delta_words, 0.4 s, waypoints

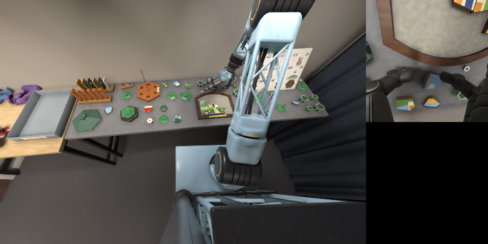R 294 756 693, -17 98 -2, -98 -17 -11, 51, tips 0 -38 160, 30 124 157, 0 36 162, -30 123 159. Base. Head -2 63. Camera 804, 0 89 45, 100 0 0

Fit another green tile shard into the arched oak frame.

R right 40 down 7 away 130 cw 1 tipright 1 open 1t500500500i500500501m500500500r500502498 E501500
